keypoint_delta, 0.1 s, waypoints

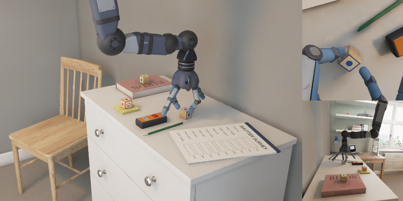R 123 514 1194, -1 100 0, -71 0 70, 42, tips 0 -29 146, 112 0 131, 0 29 146, -113 0 131. Base. Camera 556, 0 38 93, 100 0 0

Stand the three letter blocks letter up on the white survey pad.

R500508500503500497497500503t500499501i502500498m500502501r498500498 B500500500
